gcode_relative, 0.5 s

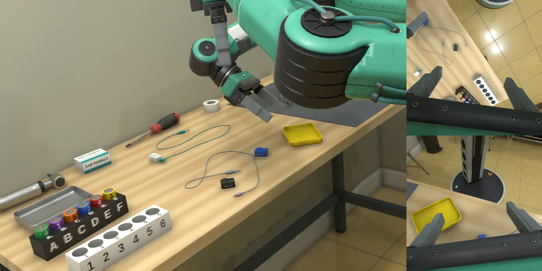R 473 -341 103, -68 41 -61, 37 91 19, 110. L 574 -112 313, 0 0 -100, 0 100 0, 110. Camera 588 832 531, 4 -93 -37, -99 1 -14

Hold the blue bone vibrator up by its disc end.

T1 G91 G1 X17.8 Y-8.7 Z13.9 A-7.9 B2.6 C-0.2 S110.0
T2 G91 G1 X0.0 Y0.1 Z0.0
